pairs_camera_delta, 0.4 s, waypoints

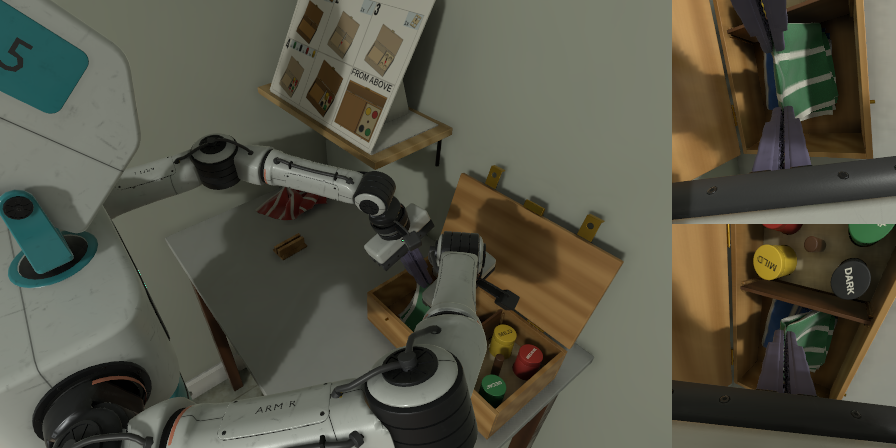R 238 163 871, 22 47 86, -74 65 -16, 3. L 183 115 932, 45 65 61, -74 65 -16, 3. Base. Camera 818, -5 -76 -64

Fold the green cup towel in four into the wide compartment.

R: position x=+22 y=+9 z=+25 rotation rx=+2.0 ry=+2.0 rz=-1.9 grip=-2 | L: position x=+21 y=+9 z=+28 rotation rx=+1.9 ry=+1.4 rz=-2.4 grip=-3
